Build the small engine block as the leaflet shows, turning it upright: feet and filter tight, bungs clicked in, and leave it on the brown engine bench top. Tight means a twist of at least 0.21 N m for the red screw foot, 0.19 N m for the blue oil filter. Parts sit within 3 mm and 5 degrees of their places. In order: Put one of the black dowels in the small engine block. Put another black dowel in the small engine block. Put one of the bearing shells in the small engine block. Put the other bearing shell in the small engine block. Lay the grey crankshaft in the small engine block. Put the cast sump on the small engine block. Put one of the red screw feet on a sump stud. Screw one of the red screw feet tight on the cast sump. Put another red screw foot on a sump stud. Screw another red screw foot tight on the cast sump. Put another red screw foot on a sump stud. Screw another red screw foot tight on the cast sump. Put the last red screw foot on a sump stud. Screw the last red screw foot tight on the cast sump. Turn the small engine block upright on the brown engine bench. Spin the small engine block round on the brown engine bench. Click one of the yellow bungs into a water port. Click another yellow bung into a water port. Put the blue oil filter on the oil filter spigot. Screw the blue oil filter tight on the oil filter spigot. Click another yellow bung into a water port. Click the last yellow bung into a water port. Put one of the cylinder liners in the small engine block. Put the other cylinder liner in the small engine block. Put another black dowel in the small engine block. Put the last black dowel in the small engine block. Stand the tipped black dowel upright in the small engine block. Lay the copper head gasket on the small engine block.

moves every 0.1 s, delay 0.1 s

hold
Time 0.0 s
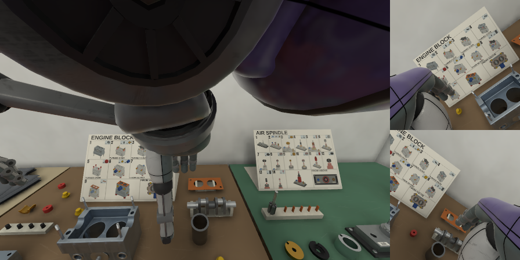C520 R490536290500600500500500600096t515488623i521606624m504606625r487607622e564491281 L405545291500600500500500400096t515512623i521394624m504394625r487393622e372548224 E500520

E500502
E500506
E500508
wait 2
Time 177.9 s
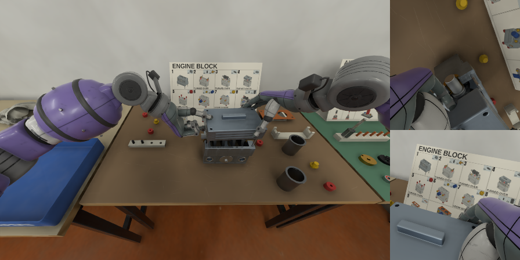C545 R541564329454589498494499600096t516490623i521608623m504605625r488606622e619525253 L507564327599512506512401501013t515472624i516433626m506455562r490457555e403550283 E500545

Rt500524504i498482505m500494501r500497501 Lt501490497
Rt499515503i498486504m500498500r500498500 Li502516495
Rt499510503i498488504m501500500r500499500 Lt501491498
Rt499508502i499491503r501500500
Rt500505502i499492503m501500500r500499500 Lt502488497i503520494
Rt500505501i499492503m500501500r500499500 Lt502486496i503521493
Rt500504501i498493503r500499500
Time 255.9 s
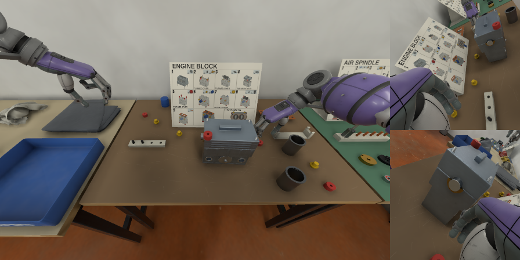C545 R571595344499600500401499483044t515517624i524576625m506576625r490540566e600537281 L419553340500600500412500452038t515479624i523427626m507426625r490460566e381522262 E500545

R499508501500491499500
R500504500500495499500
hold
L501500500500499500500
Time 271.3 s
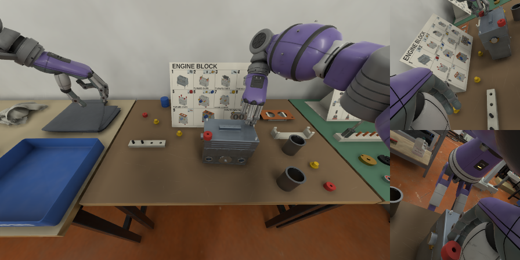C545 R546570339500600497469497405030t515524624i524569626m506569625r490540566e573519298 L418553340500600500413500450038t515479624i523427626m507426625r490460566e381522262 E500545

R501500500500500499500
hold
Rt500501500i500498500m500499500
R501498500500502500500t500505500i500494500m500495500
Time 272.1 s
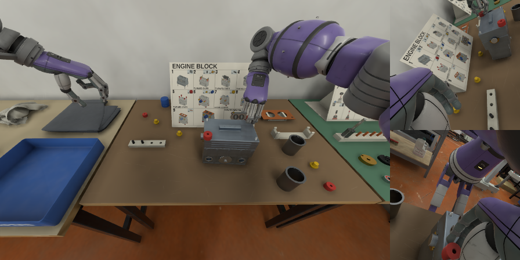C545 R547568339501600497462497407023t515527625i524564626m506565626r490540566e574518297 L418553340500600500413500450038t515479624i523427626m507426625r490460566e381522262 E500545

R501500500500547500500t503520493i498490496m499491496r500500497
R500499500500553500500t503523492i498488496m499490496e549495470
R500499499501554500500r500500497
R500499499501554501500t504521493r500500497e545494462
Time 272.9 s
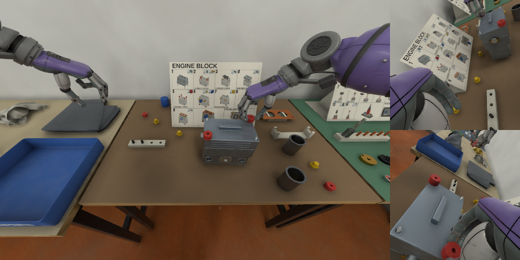C545 R547568339498600498403499525019t515530624i524564625m506564625r490540560e606514273 L418552340500600500413500450038t515479624i523427626m507426625r490460566e381522262 E500545

R499499500501541500500t502517495i499490497e507481482
R499499500500537501500t502516495m500494498r500501498e503486489
R499500500500537501500t502516495i498492497r500501499e503497494
R499500500500538500500t503515496i498492498m500495498r500501499e502506500
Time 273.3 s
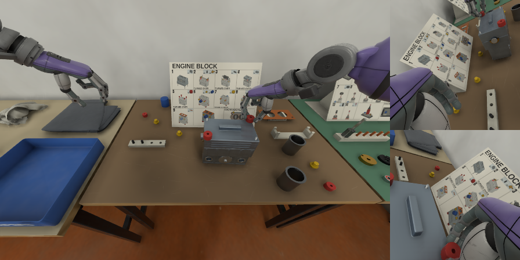C545 R546568339498600500435498576020t514529624i524563625m506563625r490541557e610507265 L418553340500600500413500450038t515479624i523427626m507426625r490460566e381522262 E500545

R499500501500539500500t503514496i498493498r500501499e499511507
R500500501500544500500r500501499e492510516
R500499501500550500500t503515496
R500500502500554499500
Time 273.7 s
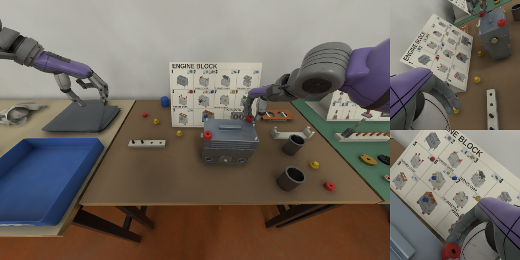C545 R546569339497600502497498600020t514529624i523563625m506563625r490543556e607510270 L418553340500600500413500450038t515479624i523427626m507426625r490460566e381522262 E500545

R500500502500555499500
R500499502500556499500e457489538
R500499502500555499500e454486534
R500499501500556498500e453490531
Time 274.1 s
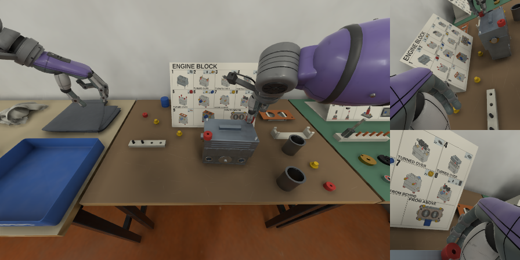C545 R546569339499600503570499572020t513528624i523563625m506563625r490543556e591506285 L418553340500600500413500450038t515479624i523427626m507426625r490460566e381522262 E500545

R501500501499555498500e453488525
R501500501499554499500e455487519
R501499501499556499500e456490516
R501499501499556499500t505515496m500496498e461496513
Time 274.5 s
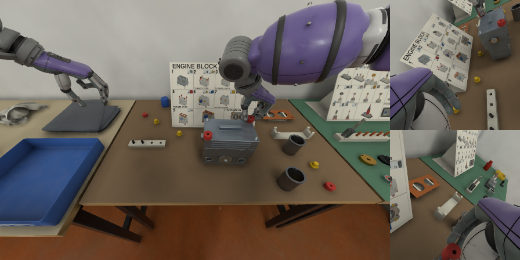C545 R546569340502600503599498510020t513528624i523562625m506563625r490543556e578502292 L418553340500600500413500450038t515479624i523427626m507426625r490460566e381522262 E500545

R501499501499555500500e468502511
R501499500499541500500
R501499500499521500500t506516496m500495498
hold
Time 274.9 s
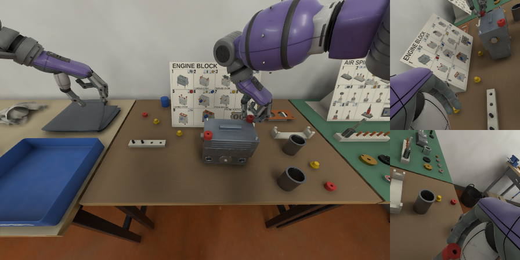C545 R547568339503600500579498438020t512528624i523563625m506564625r490543556e565503296 L418552340500600500413500450038t515479624i523427626m507426625r490460566e381522262 E500545

Rt507517495m500494498
hold
Rt506516496
R501499500500498500500t503507498i500497499m500497499
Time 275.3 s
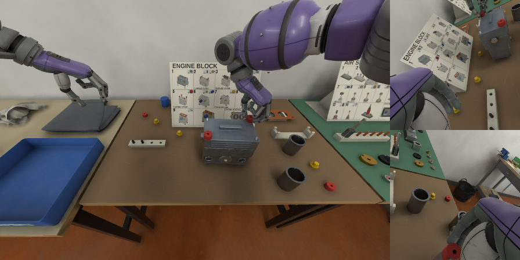C545 R547568339503600500578498437020t513528624i523563625m506564625r490543556e565503297 L418552340500600500413500450038t515479624i523427626m507426625r490460566e381522262 E500545

R501499500500495500500t499500500i500499500m500501500
R501499500499488500500t500499500i500501500
R500499501499478500500t500499500i500502500m500502500
R500500500499465500500t501499500i500503500m500502500e511487492
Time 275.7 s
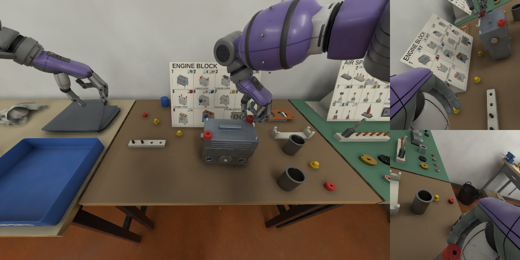C545 R547568340503600501583498444023t512526624i523563625m506565625r490543556e565502296 L418552340500600500413500450038t515479624i523427626m507426625r490460566e381522262 E500545

R499500499499454500500t500497500i500504500m500503500
R499500499499448500500
R499501499499447501500i500501500m500501500
R500500499500446501500t501500500i500501500r500499504e542501480
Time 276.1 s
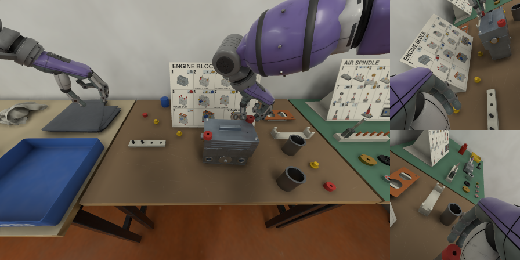C545 R547569340503600502600497503029t513524624i523567625m506568625r490543556e573497292 L418553340500600500413500450038t515479624i523427626m507426625r490460566e381522262 E500545

R500500499500446500500i500501500m500501500r500497506e549513478
R500500500500447500500t502501500r500498508
R500501500500446501500i500501500e550524470
R500500499500447501500r500500504
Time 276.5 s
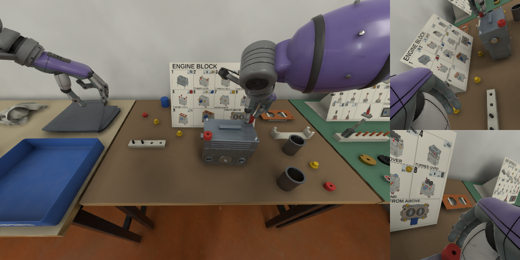C545 R546569340501600503568497574030t514524624i523568625m506569625r490540561e591500282 L418553340500600500413500450038t515479624i523427626m507426625r490460566e381522262 E500545

R501500499500447501500
R501500500500450501500r500500502e530516469
R501501500500453501500
R501500500499457501500
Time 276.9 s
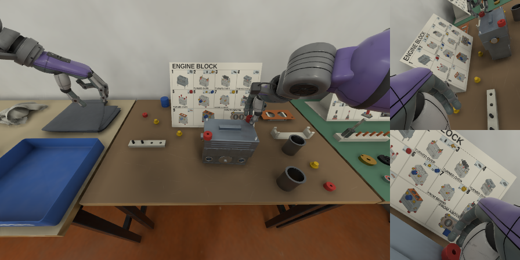C545 R546568339499600502488498599030t515524624i523569625m506569625r490540566e610510267 L418553340500600500413500450038t515479624i523427626m507426625r490460566e381522262 E500545

R501500501499459501500
R501500502500460501500
R501500501500459501500e500518506
R501500501500457501500e497528514
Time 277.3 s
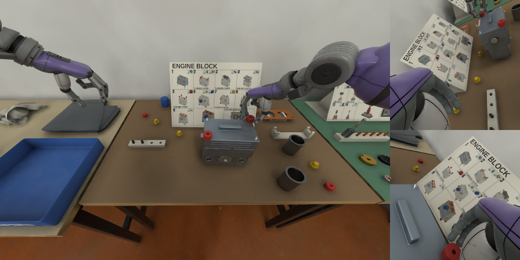C545 R546568339498600501439498579030t515524624i523569625m506569625r490540566e612513265 L418552340500600500413500450038t515479624i523427626m507426625r490460566e381522262 E500545

R501501500499455501500
R501501500499451500500
R500500501500448500500
R499500501500446500500
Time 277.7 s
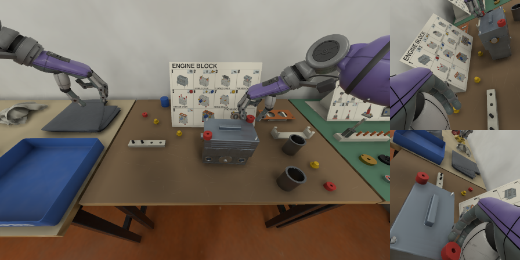C545 R547568339498600499403498524030t515524624i523569625m506569625r490540566e607522273 L418552340500600500413500450038t515479624i523427626m507426625r490460566e381522262 E500545

R499500500499445500500e457502540
R500501500499445499500e452494537
R500500500500446499500
R500499501500452499500
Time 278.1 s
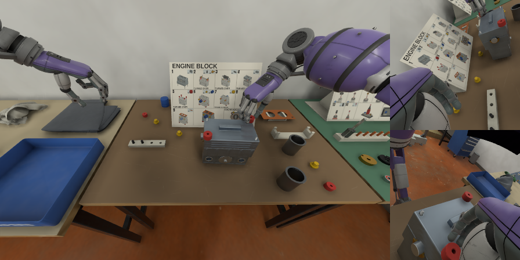C545 R547569339498600497420497440030t515524624i523569625m506569625r490540566e586523292 L418553341500600500413500450038t515479624i523427626m507426625r490460566e381522262 E500545

R500500501500459498500e461492519
R500500500500465498500e468483513
R501499500500480498500
hold
